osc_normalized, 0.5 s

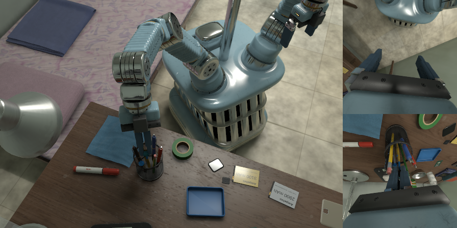R 412 -620 151, 46 -16 -88, 36 93 2, 9. L 312 -26 176, 0 0 -100, 0 100 0, 94. Camera 754 -735 878, -47 26 -84, 49 87 0

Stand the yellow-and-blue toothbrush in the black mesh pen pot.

[0.078, -0.047, -0.096, 0.042, 0.087, 0.001, 0.84, 0.001, 0.001, 0.000, 0.000, 0.000, 0.000, -1.00]
